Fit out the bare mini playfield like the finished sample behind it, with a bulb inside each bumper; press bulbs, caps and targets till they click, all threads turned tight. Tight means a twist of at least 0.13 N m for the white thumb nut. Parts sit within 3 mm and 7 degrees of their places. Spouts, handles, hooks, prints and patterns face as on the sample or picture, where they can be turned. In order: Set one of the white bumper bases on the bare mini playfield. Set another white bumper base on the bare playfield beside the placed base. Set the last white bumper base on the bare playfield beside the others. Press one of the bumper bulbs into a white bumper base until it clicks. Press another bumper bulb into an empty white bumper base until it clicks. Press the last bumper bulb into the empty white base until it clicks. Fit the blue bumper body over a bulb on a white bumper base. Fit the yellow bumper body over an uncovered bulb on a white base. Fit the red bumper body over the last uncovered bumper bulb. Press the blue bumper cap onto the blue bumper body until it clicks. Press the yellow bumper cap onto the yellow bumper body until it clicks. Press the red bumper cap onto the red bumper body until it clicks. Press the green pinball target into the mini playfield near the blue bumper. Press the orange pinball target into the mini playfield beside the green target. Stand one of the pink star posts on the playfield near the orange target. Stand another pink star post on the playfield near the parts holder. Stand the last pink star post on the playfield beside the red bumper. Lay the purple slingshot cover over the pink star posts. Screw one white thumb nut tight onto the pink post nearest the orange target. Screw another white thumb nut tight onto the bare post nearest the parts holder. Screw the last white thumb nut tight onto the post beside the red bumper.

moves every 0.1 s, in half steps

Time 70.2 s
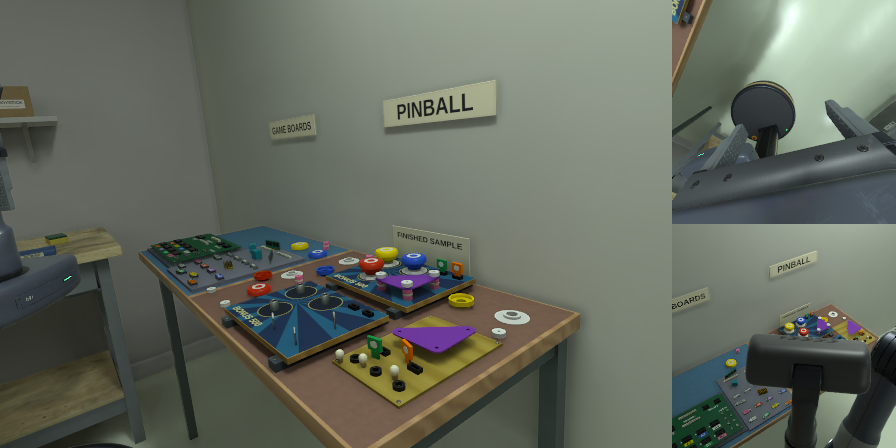C513 R385517370500600500503500400110e330426426

hold
B501498502
B505494506
B511487512
B517480518
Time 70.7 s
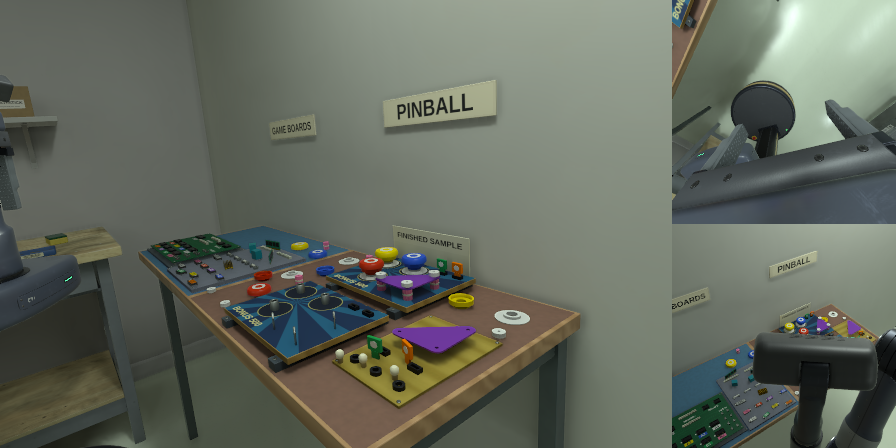C513 R390517369501600500505500400110e333426424

B522474523
B527469528
B532464533
B536460538
B539456542
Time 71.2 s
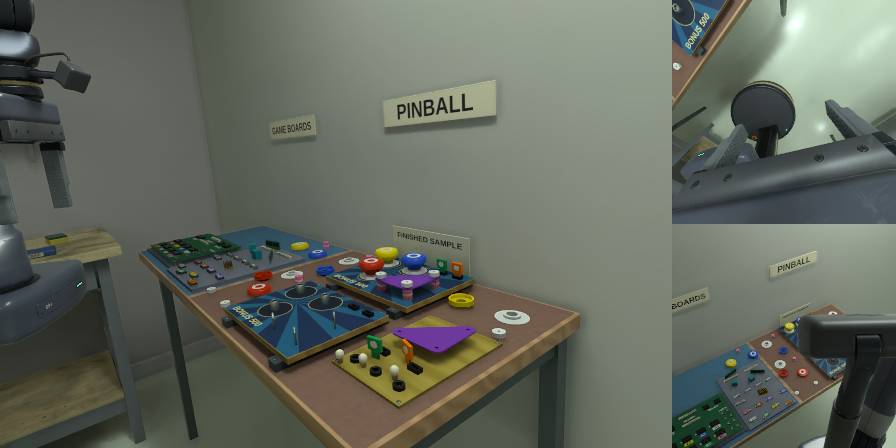C513 R417517362500600500518500402110e351426411

B542453544
R500500500 B544451546
B547448549
B547448549
B547448549
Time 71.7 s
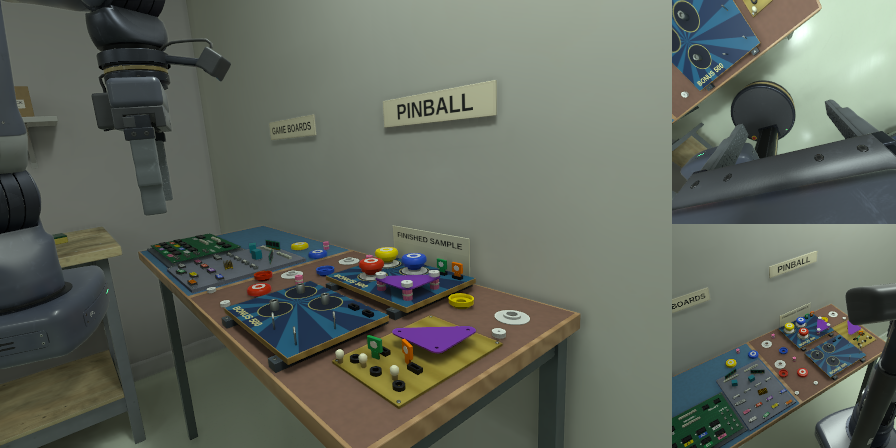C513 R452517359500600501533500406110e382426396

B546448548
B545450547
B543452545
B541455543
B536459539
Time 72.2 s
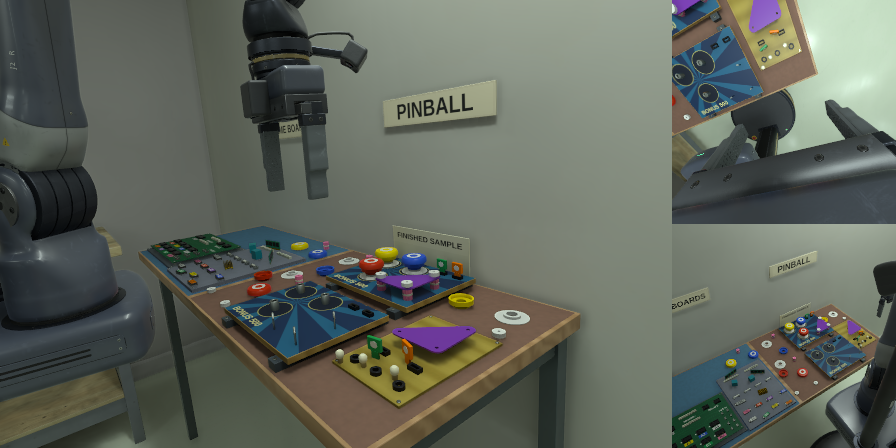C513 R490517362500600501549500413110e415426386

B532463535
B528467530
B524472525
B519479520
B513486514
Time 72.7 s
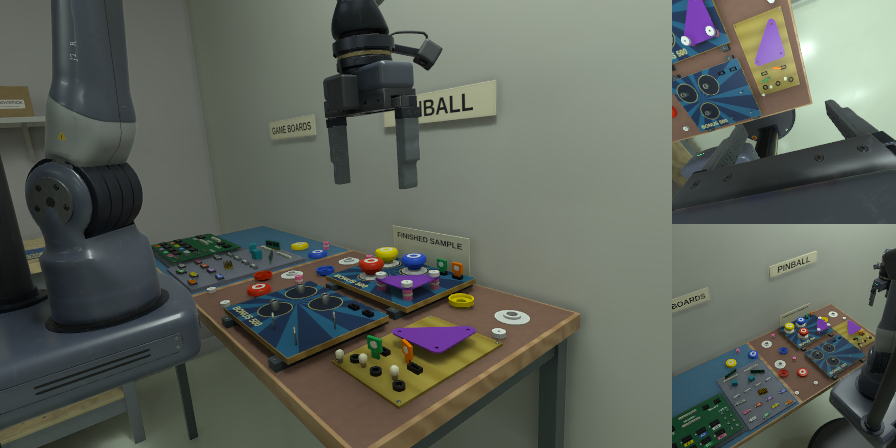C513 R514517368500600501559501419110e436426383

B507491508
hold
hold
hold
hold
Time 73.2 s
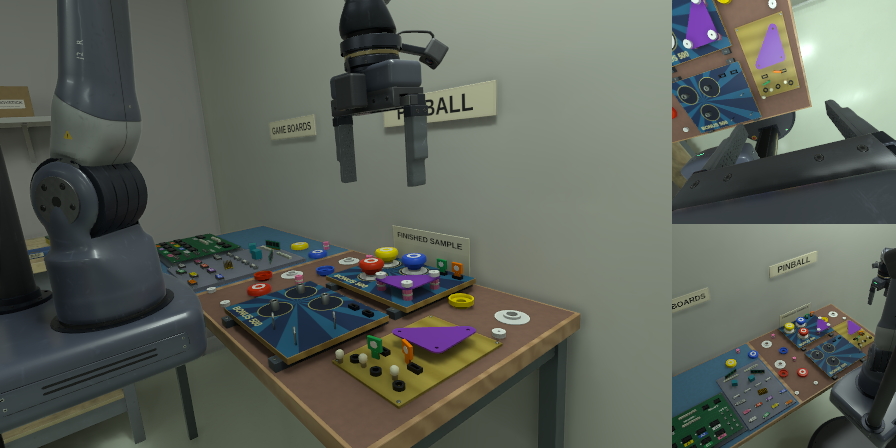C513 R515517368500600501559500420110e438426383

hold
R488502514500492500500
R474504532500486500500
R459506552500484500500
R448508567500484500500
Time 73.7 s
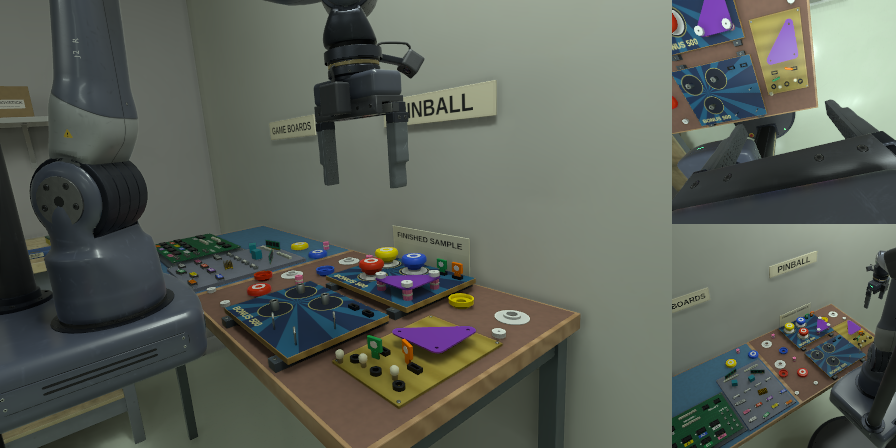C513 R509518377500600500567500426110e433425385

R441508575500482500500
R440508577500482500500
R445508570500484500500
R451508560500484500500
R465506544502484501500
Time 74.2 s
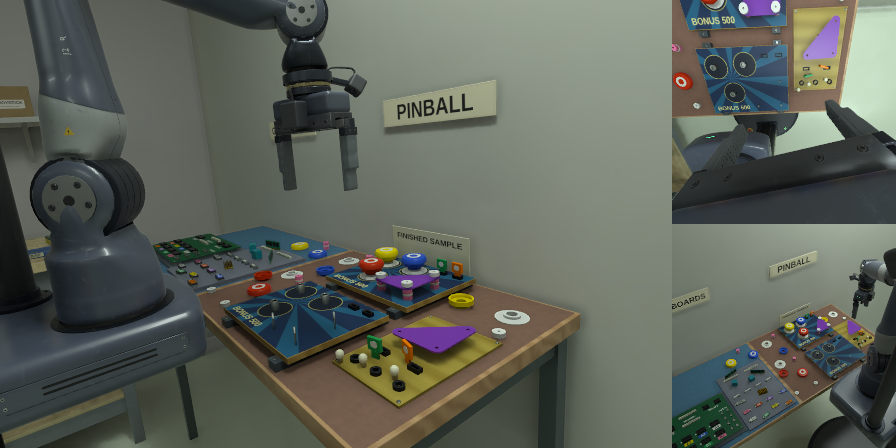C513 R495520394501600499577499436110e420423388

R478504528502484501500
R490500513
R498500506499496502500
R500500500
R501500498
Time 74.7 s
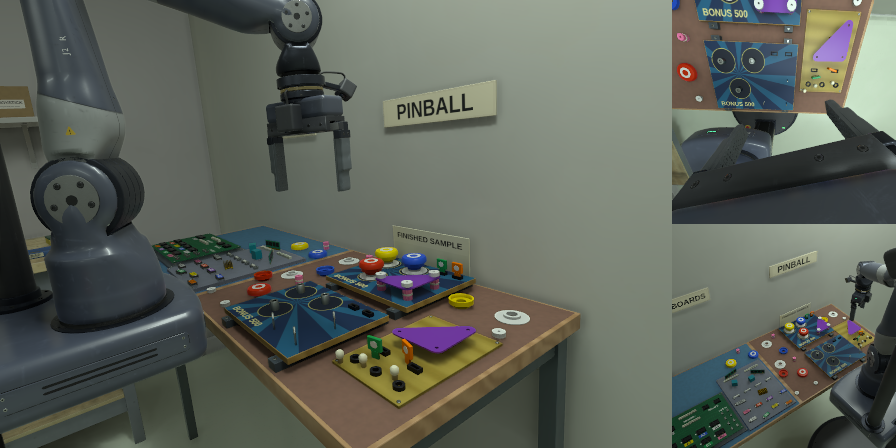C513 R492521398500600499582500442110e418423387

hold
hold
R500500522501510498500
R498500547501518498500
R497498575500520500500
R497498592502522501500
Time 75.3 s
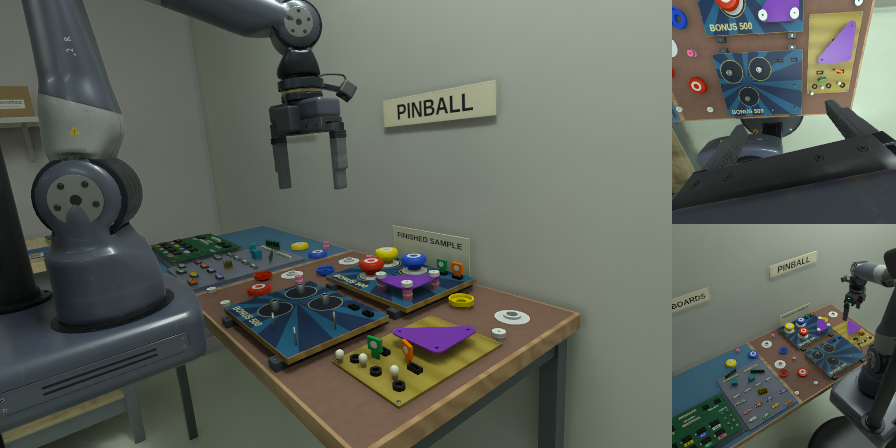C513 R492520407500600499575499434110e419423388

R496500604502522501500
R496500609500522500500
R497500611500522500500
R496500609503520499500
R496500609503520499500
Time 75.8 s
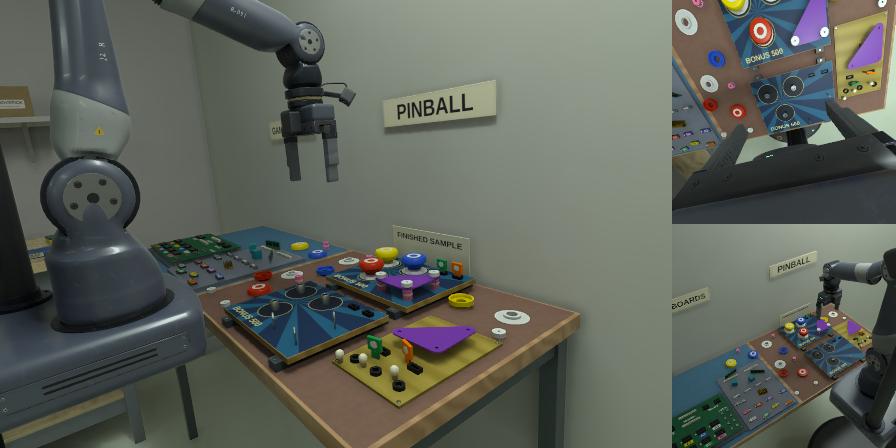C513 R491520436500600499560499420110e427424395

R495498611502522501500
R495498611502522501500
R496500609503522499500
R495500600503520499500
R496498587502520501500
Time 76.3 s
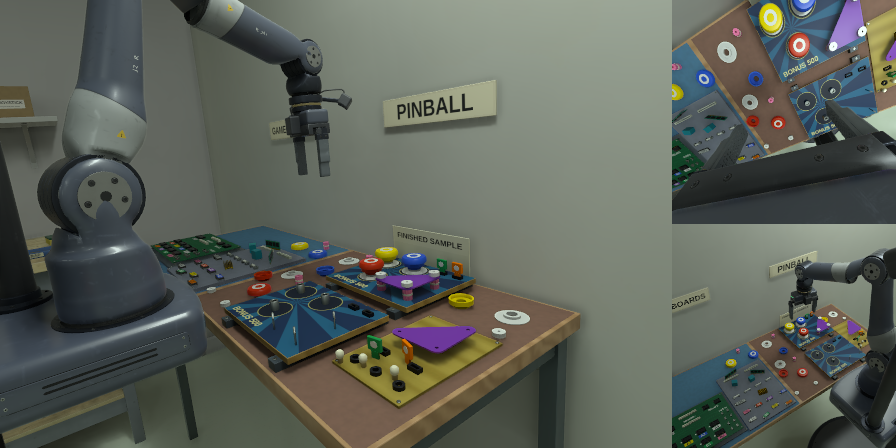C513 R489520466500600500543499410110e436428409

R497498564502522501500
R499500543502520501500
R500498520503512499500
hold
R499498497500500500500
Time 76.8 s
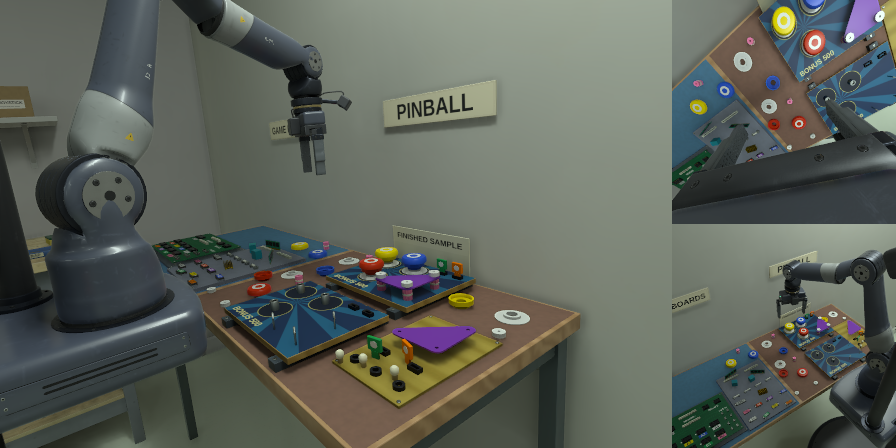C513 R489520476500600500530500405110e438431415

R499500497
hold
hold
hold
R500498496
hold
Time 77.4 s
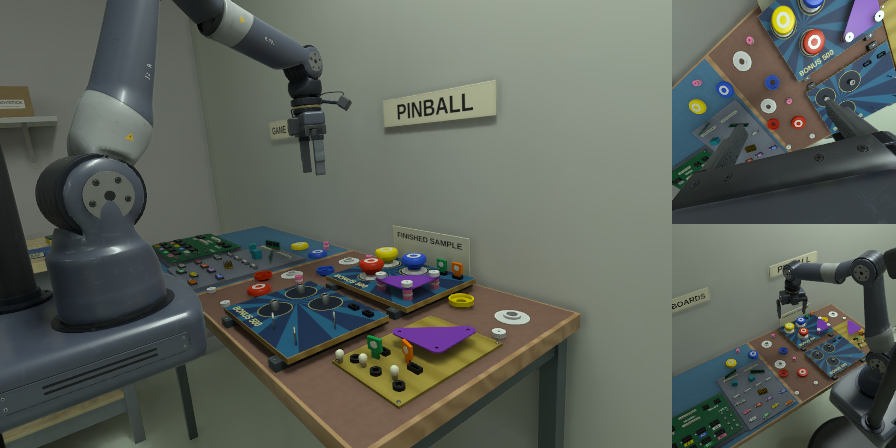C513 R488520476500600500530500405110e438431415

hold
hold
R504498495500484500500
R509498493500468500500
R513498490500462500500
R515500489500462500500
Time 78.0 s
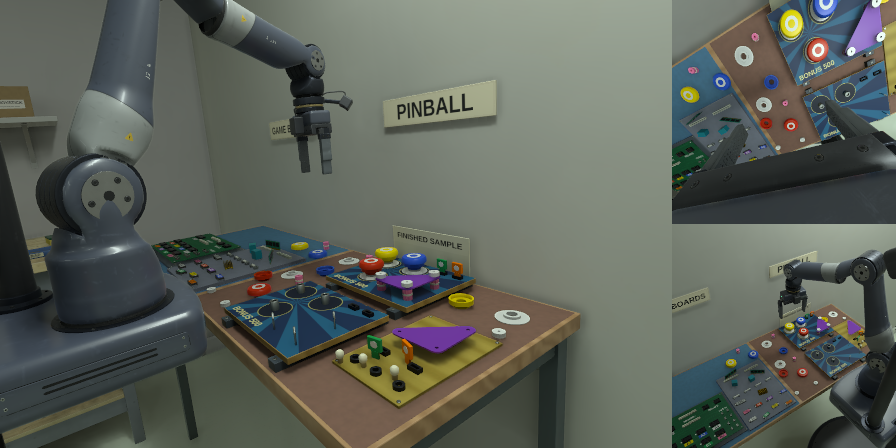C513 R490520475500600500548500412110e439431415

R520500489500464500500
R522500488500464500500
R522498488500462500500
R521498487500462500500
R515498489500462500500
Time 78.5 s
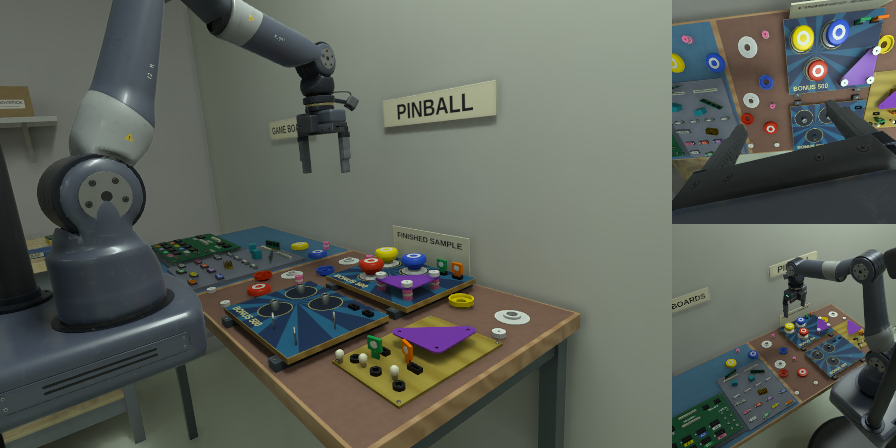C513 R496520472500600500575500434110e441431415

R512500492500462500500
R509500493500464500500
R507500494500466500500
R503498497500478500500
hold
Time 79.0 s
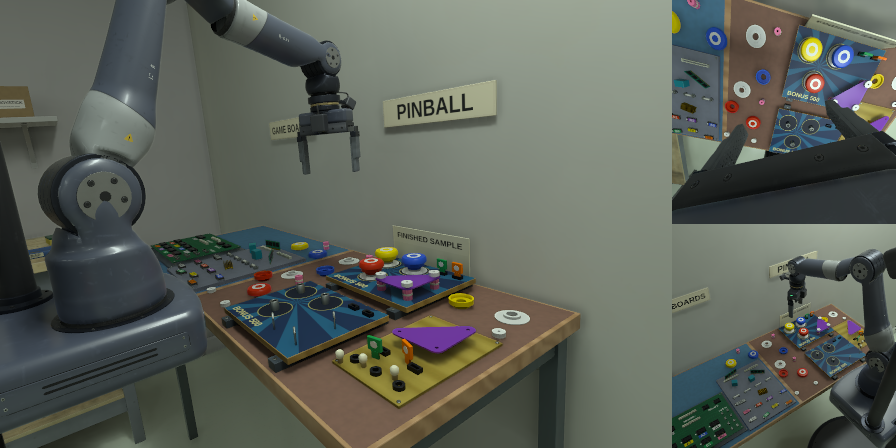C513 R498520471500600500592500460110e442432415

hold
hold
R515504485
R532510470500500500460
R550524453500502500460
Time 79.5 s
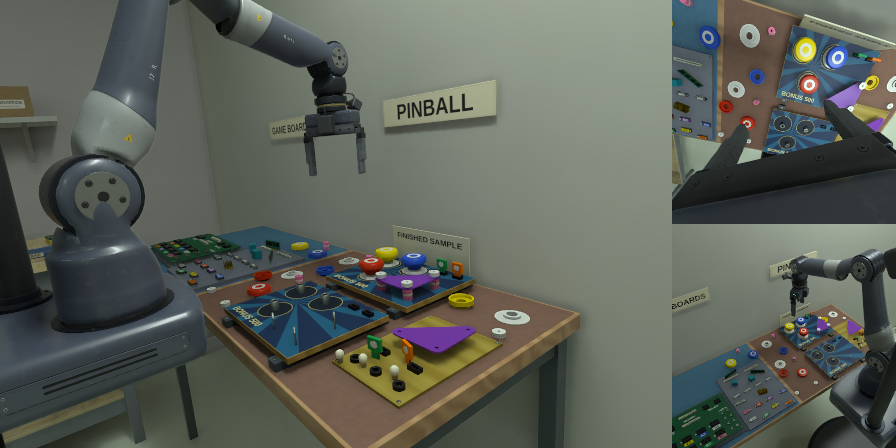C513 R503522467500600500592500461101e444432414

R562538444500504500460
R569546438500508500460
R572548435500510500460
R572550435501512498461
R570550436501516498500
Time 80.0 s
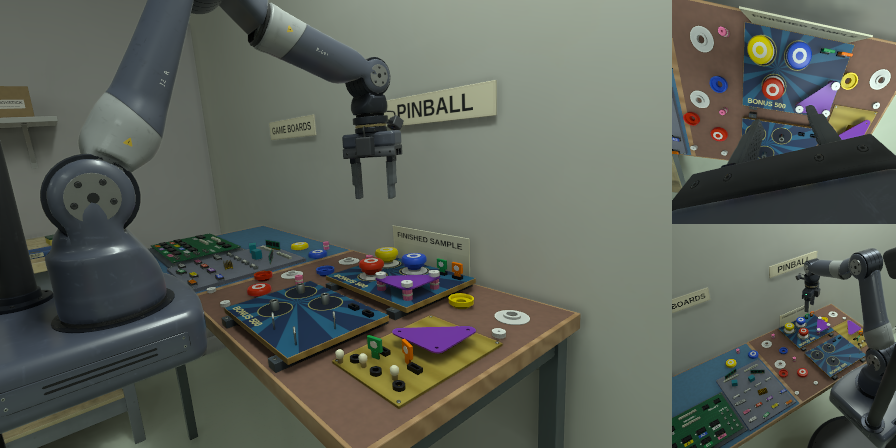C513 R523535450500600501588500452056e456437412

R569550438500518500500
R571550438500518500500
R569552438498520499500
R569554438499522497500
R571554438501522498500
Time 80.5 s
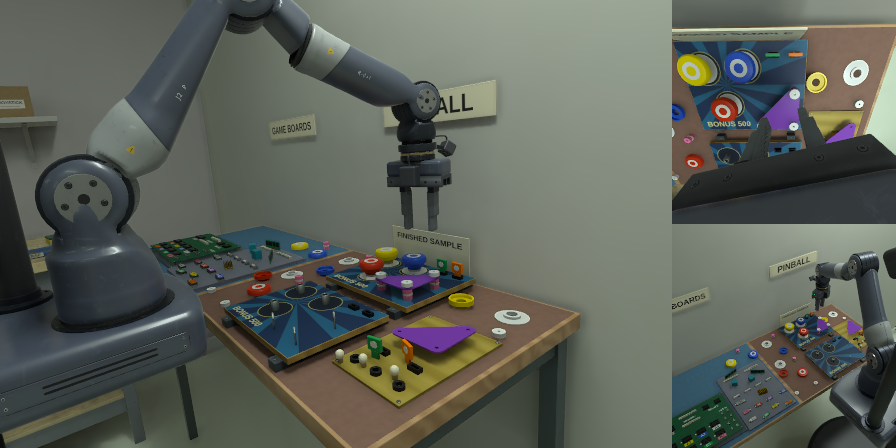C513 R542550434500600500577500437040e472446409

R569554438501520498500
R568554440500520500500
R568554440500520500500
R568554440501518498500
R566554441499516497500
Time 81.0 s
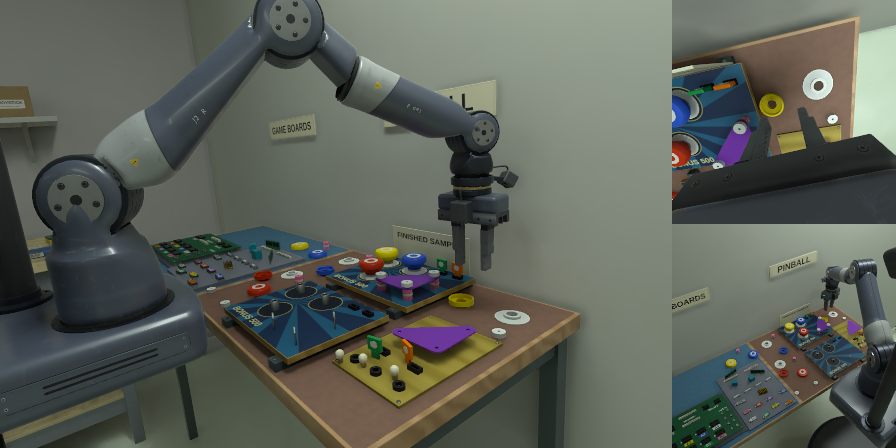C513 R559564419500600501566501425040e488462403

R560552445498514499500
R552548452500512500500
R538536466501508498500
R524524479
R510510491499502497500
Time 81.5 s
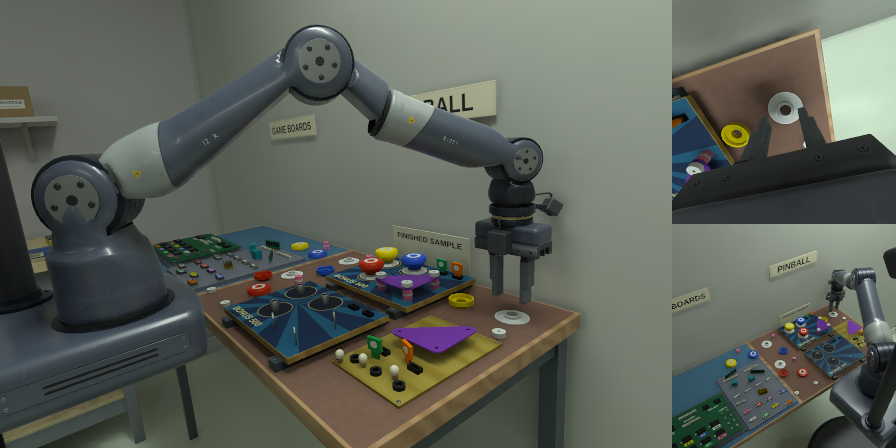C513 R572576408500600501559501419040e498477398

R501502498
R497498501500500500500
hold
hold
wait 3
R497498501
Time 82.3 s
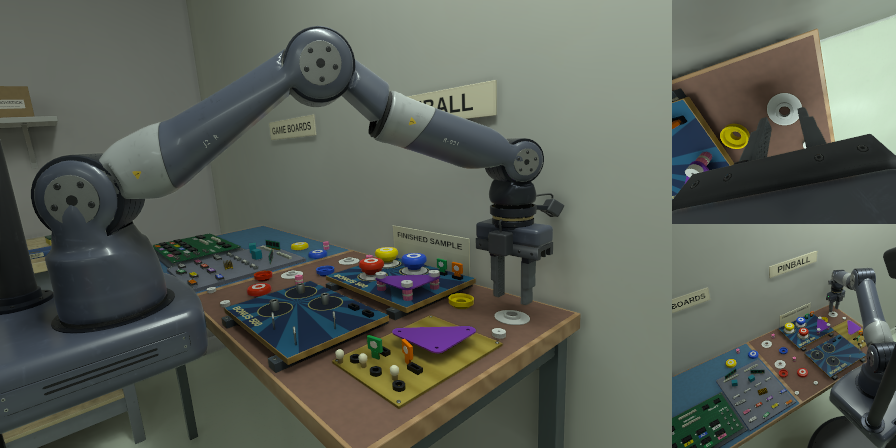C513 R572576408500600501558500419040e498478398

hold
R497498501
hold
hold
R497510497
R496522494
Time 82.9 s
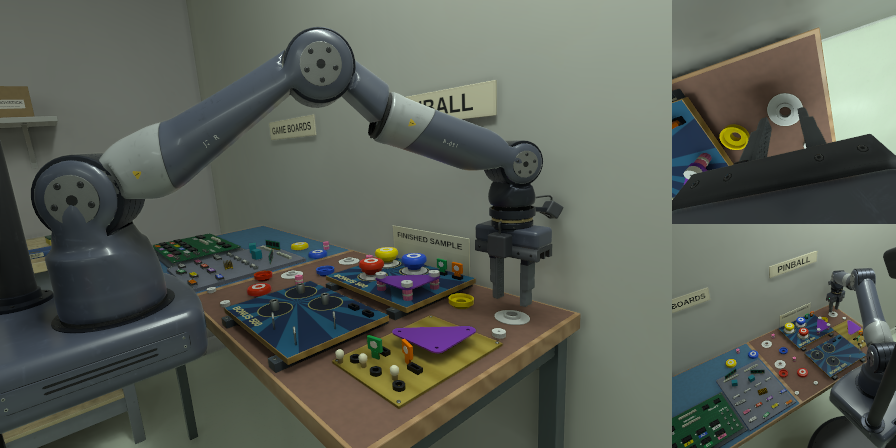C513 R572577408500600501558500419040e498478398

R495526496
R496522498
R498516499
R498510499500500500460
R498506499
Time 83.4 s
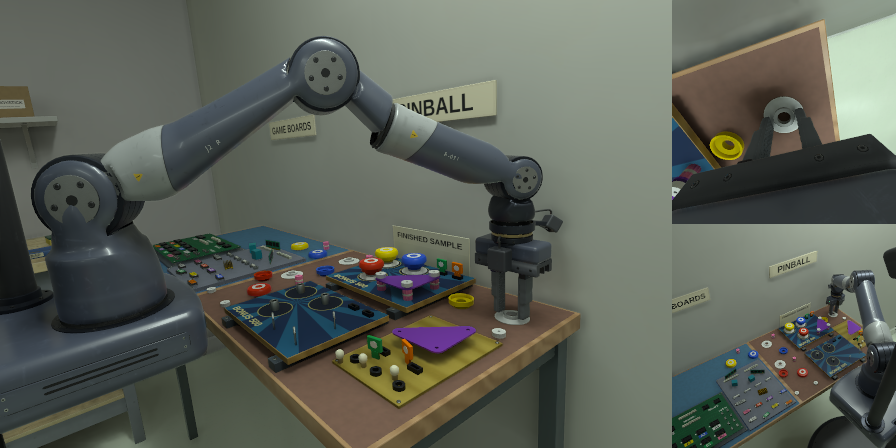C513 R572583408500600500558501419029e499481398

hold
hold
hold
R496482500
R491460501
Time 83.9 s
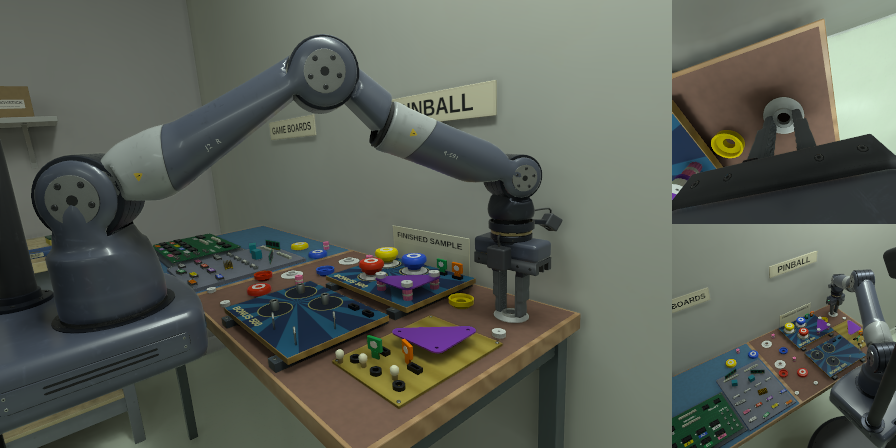C513 R571580408500600500558501419025e499480398

R474436505
R455428509
R433432516
R415446517
R405462519
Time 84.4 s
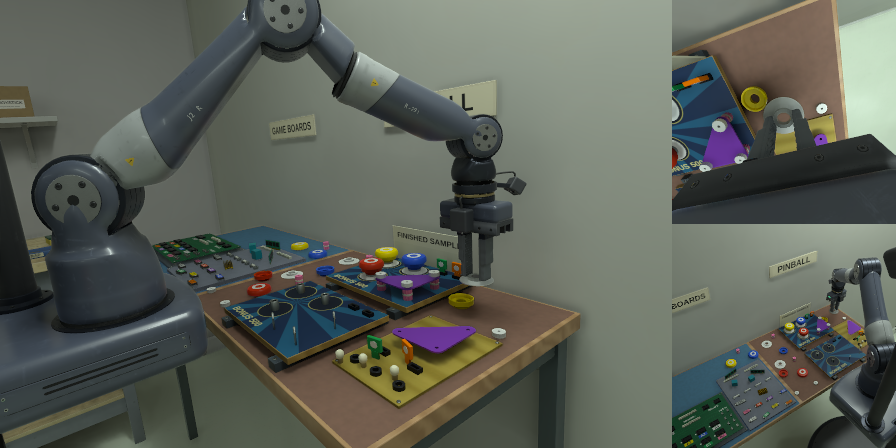C513 R556564411500600500558500419025e488460399

R400474521
R398484521
R398492521
R398498521
R399502523
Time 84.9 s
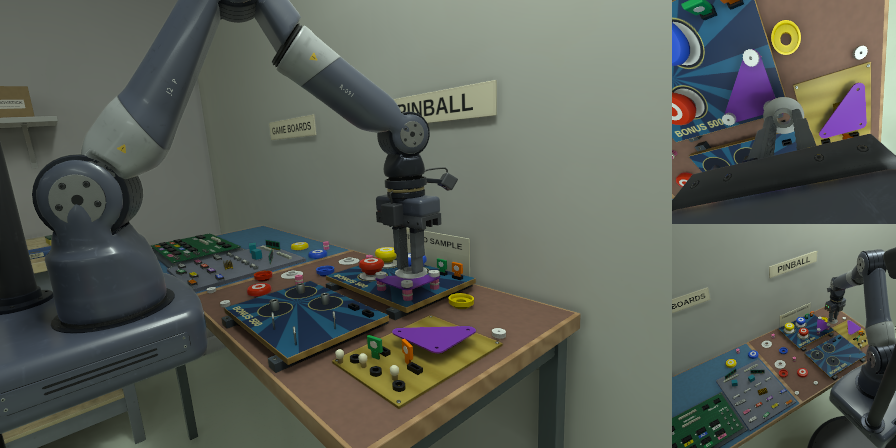C513 R528562417500600500558500419025e472444402

R399506523
R400510521
R401514520
R401518520
R412520520
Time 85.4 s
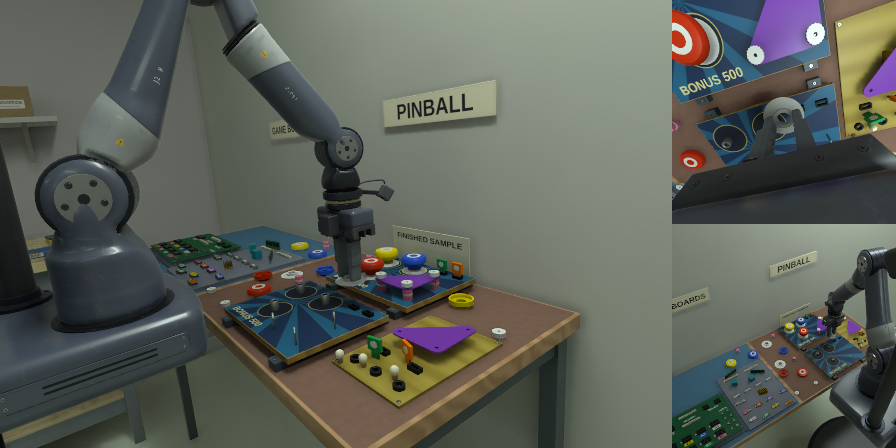C513 R501566423500600500558500419025e460437405

R424518516
R446516510
R467514506
R486510503
hold
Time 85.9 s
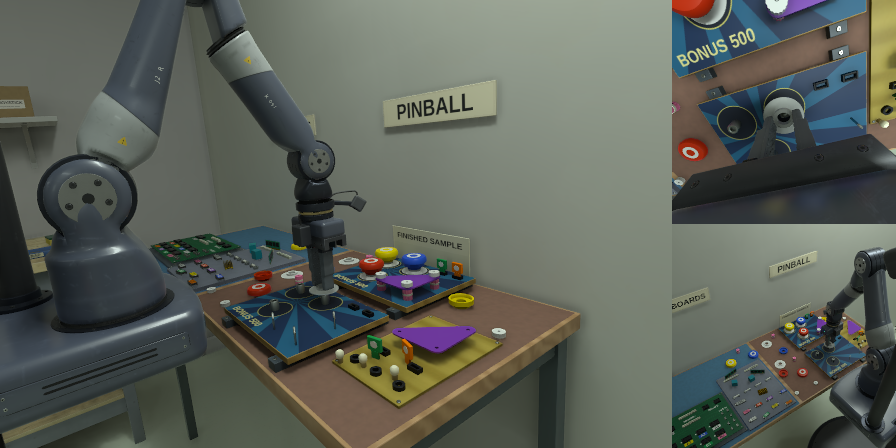C513 R491570425500600500558500419025e457436408

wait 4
R501500498
hold
hold
hold
R500506500
R499512497
R499512497
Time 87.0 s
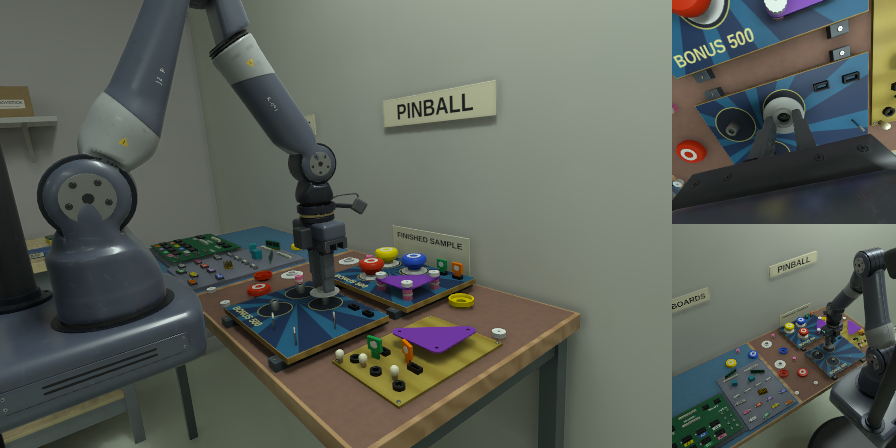C513 R492571425500600500558500419025e458437408

R500510500
R500508500
hold
R499502497
hold
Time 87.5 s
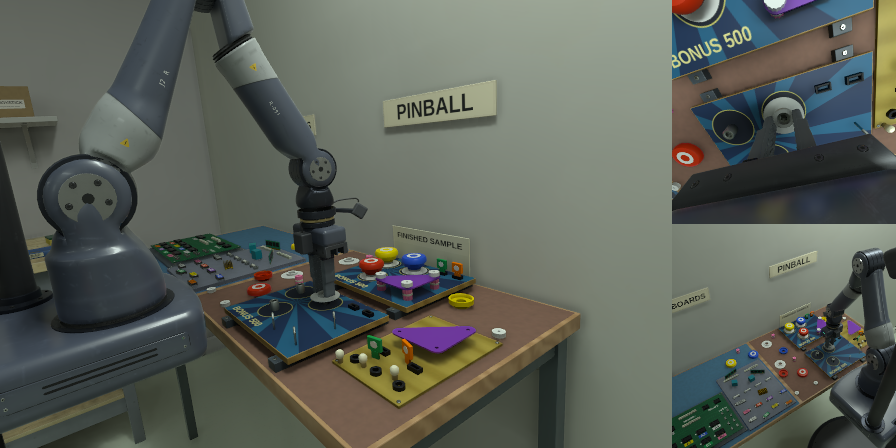C513 R491573425500600500558500419025e460438409

R500500500
hold
R500500500
R498508499
R498516499
R500516500
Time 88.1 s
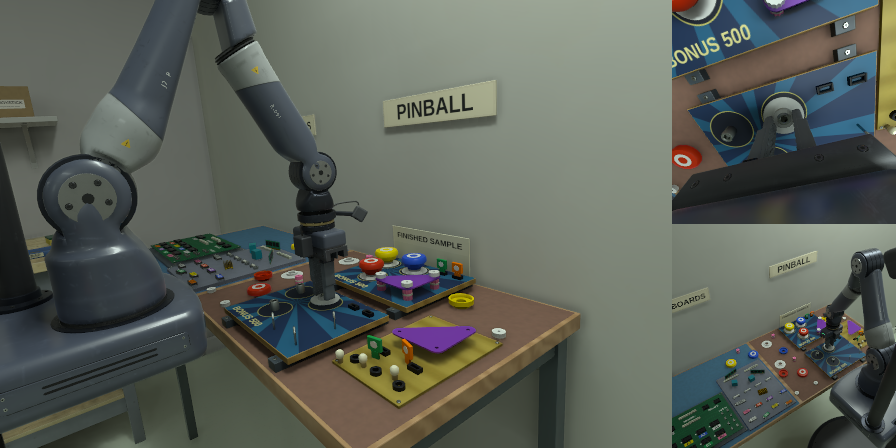C513 R491575425500600500558500419025e461439410

R501512498
hold
hold
R500502500500500500510
R498502499500500500509
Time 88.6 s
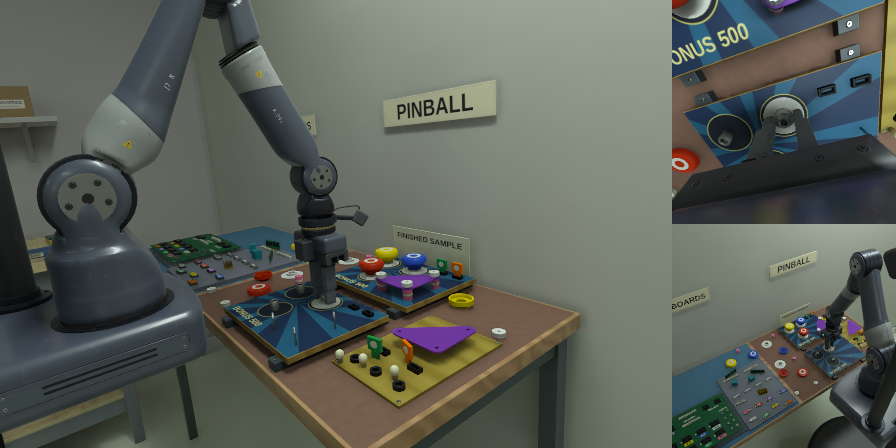C513 R492577425500600500558500419032e462440411

hold
hold
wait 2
R500482504
R503464514501500498505
R508452538
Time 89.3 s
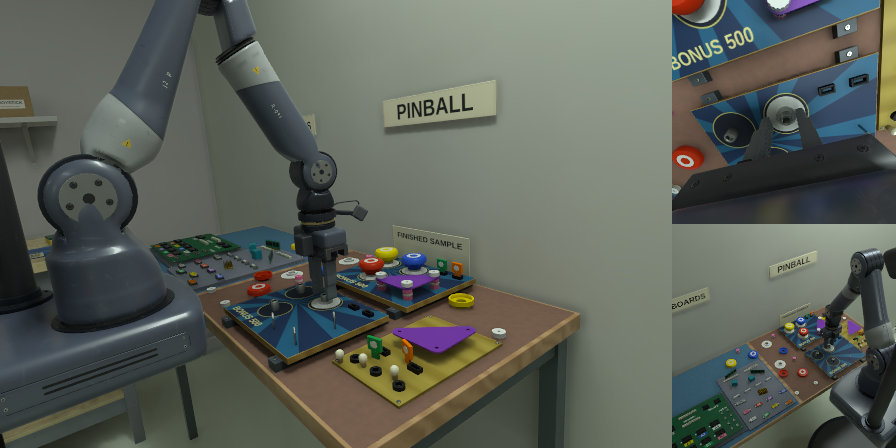C513 R492574426500600500558500418034e459438410

R511452563
R513462583
R514474592
R514486597
R516492598
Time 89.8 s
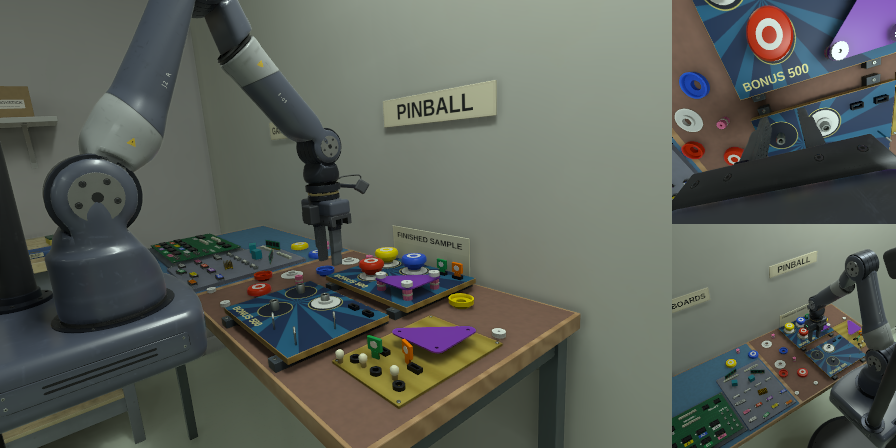C513 R495564446500600500558500419039e454438418

R518498598
R516502598
R516506598
R515508599
R516512598
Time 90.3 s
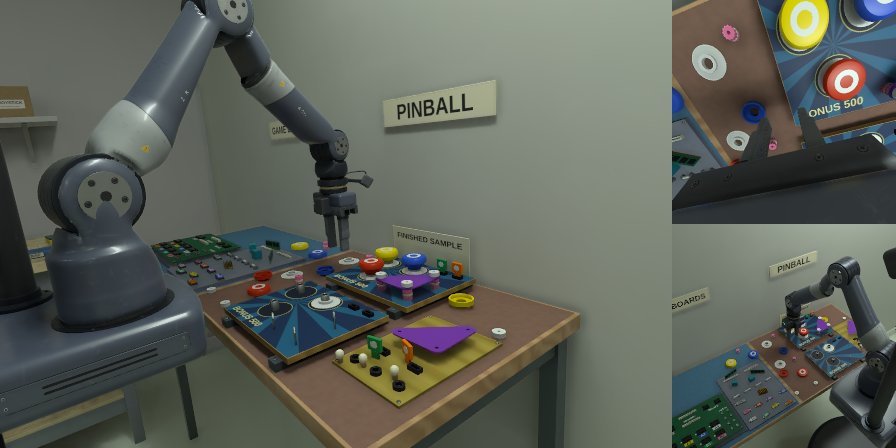C513 R499565476500600500558500419039e457447432

R515514595
R515520595
R516524593
R514526582
R511528567
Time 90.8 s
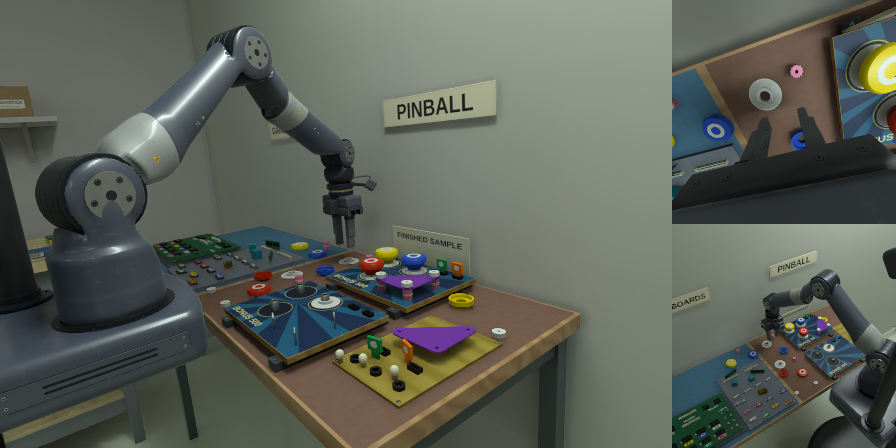C513 R503571502500600500558500419039e461463447

R506526544
R503522523
R503512508
hold
R499498497
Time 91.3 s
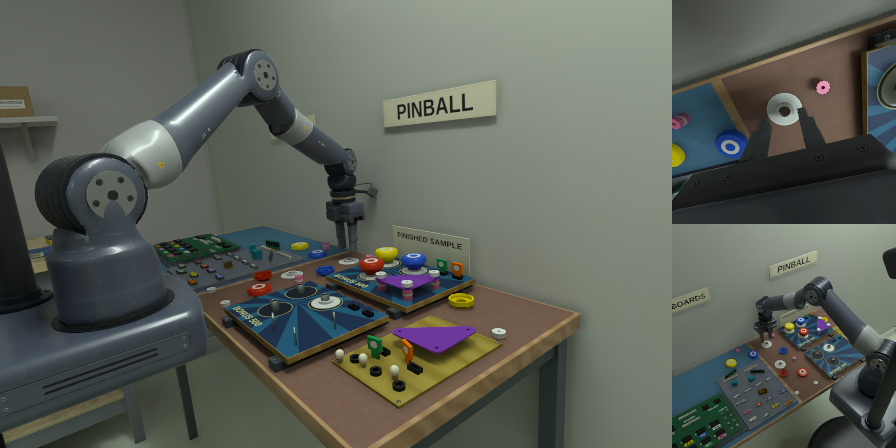C513 R504576508500600500558500419039e462470452

hold
hold
hold
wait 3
R499510497
R500522496
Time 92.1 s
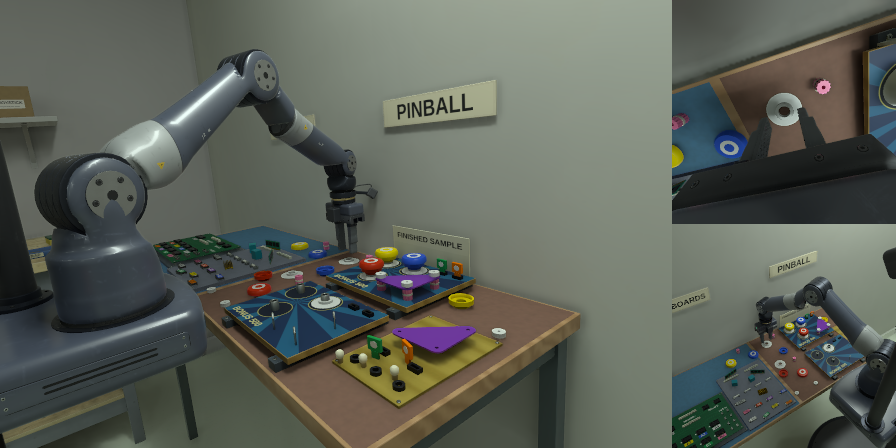C513 R504578508500600500558500419039e462470452

R500526496
R501520498
R501514498
R499510497500500500461
R499506497
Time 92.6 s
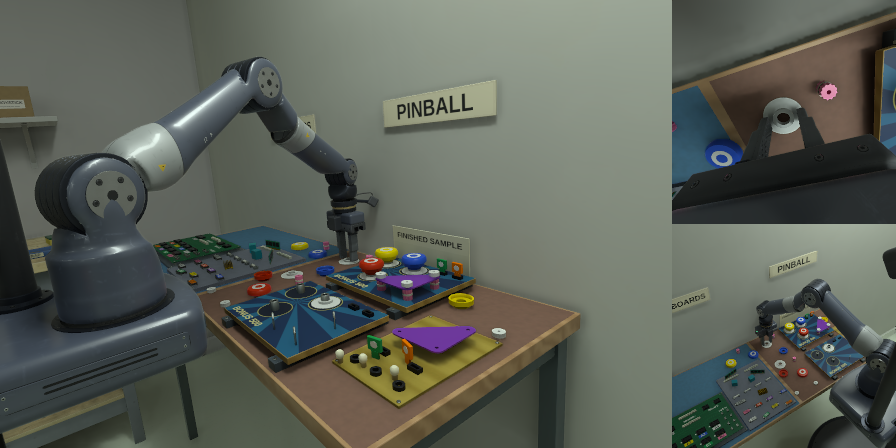C513 R504583508500600500558500419033e463474453

hold
hold
hold
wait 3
R499480497
R498458495
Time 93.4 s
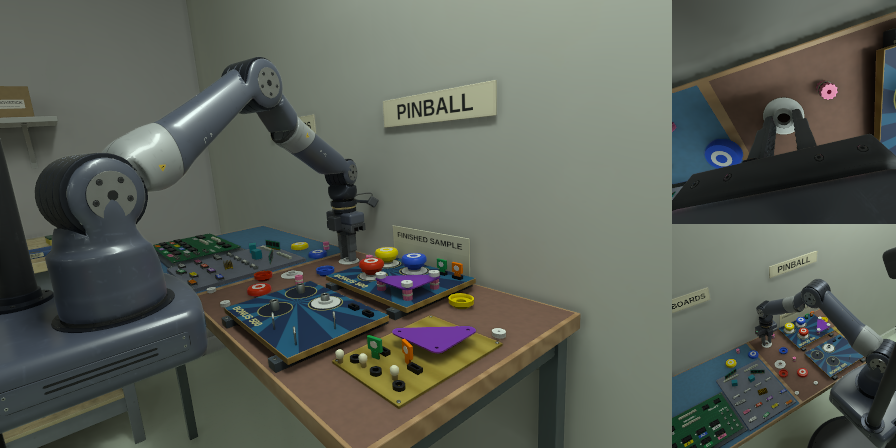C513 R504582508500600500558500419026e463473453

R493442480
R486438462
R476444438
R467456417
R463470407
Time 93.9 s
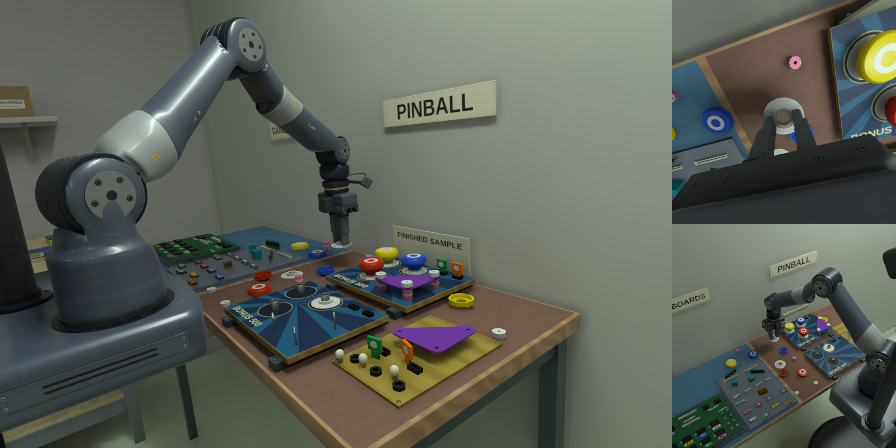C513 R500567496500600501558500419026e458456443

R462482404
R461490401
R461494401
R460498403
R461502401
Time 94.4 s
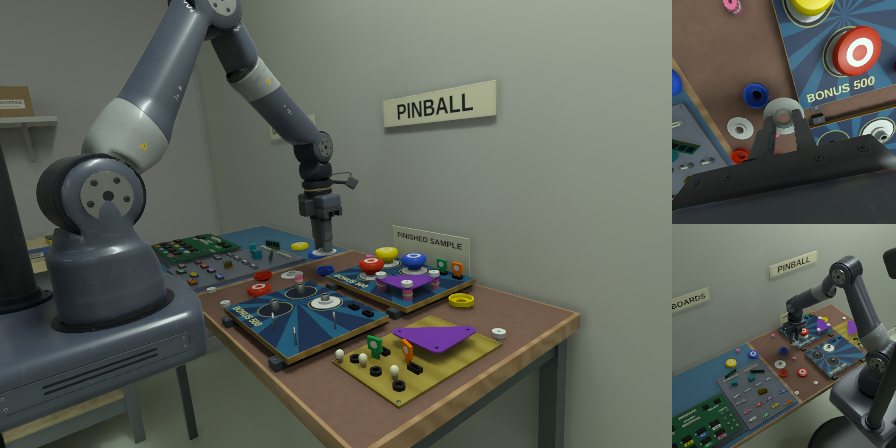C513 R489565470500600501558500419026e452442429

R461506401
R461510406
R466514415
R472514428
R480514448
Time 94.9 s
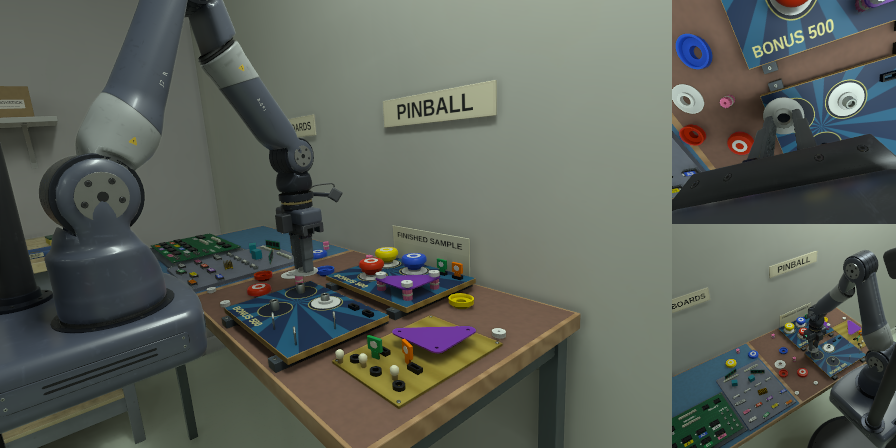C513 R480568446500600501558500419026e449435418

R486512466
R494508484
R498502495
hold
hold
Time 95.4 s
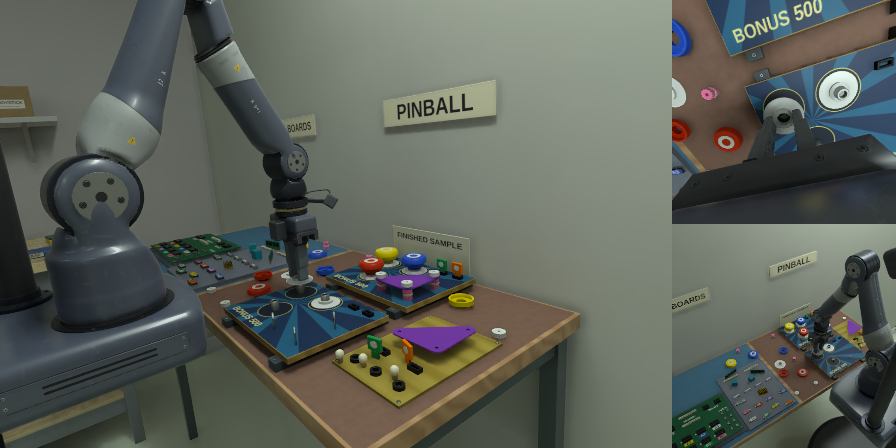C513 R478570442500600500558500419026e450435417

R500512500
R500524500
R500528500
R500522500
R501516498
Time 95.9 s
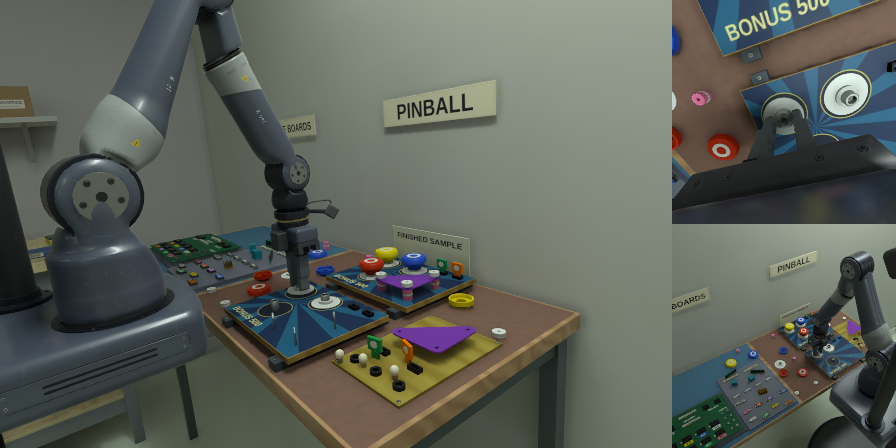C513 R478575442500600500558500419026e453438421

R501512498
hold
hold
R498502499500500500510
R498502499500500500509
hold
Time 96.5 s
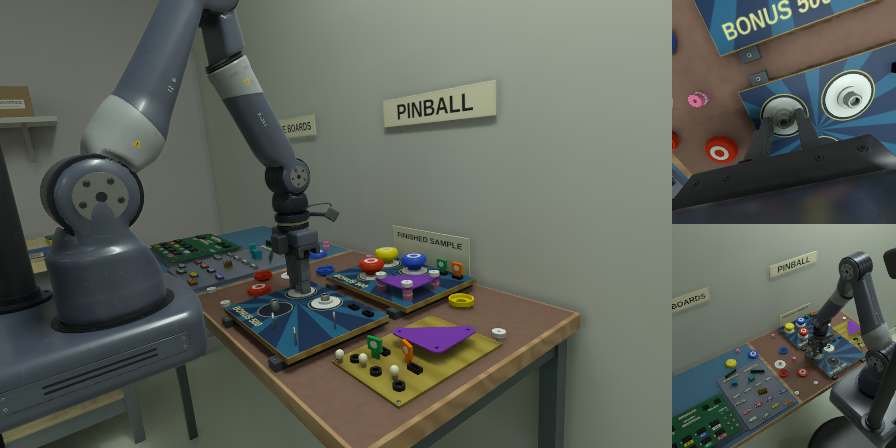C513 R478577442500600500558500419035e455440422

hold
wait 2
R501480498
R499462502500500500505
R494454519
R491458544
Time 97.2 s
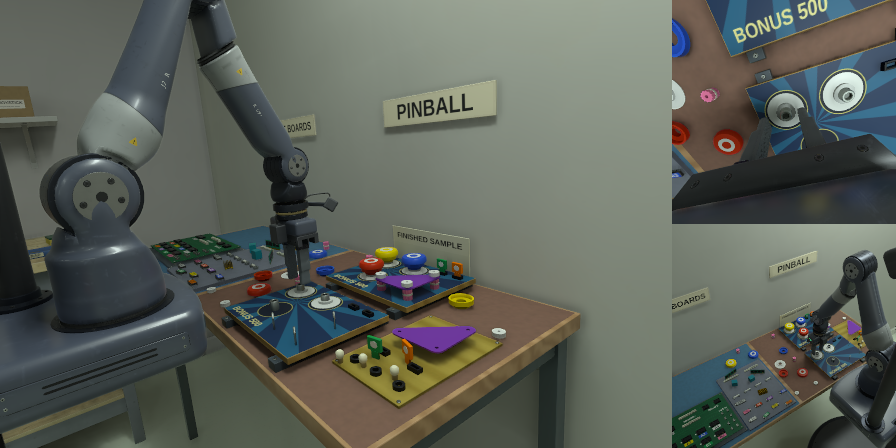C513 R478571444500600500558500419040e450436419

R484470571
R480482591
R478494599
R478502601
R478512599
